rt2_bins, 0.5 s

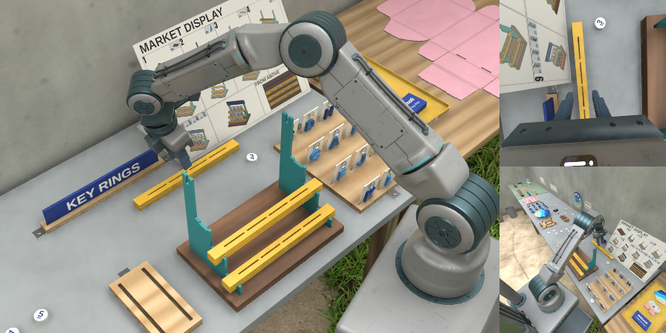R 650 31 873, -8 -25 -97, -96 27 1, 36. Base. Camera -35 821 1895, 38 -59 -71, -84 -54 0

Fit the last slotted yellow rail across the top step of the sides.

0 129 128 116 128 128 128 173 128 128 128
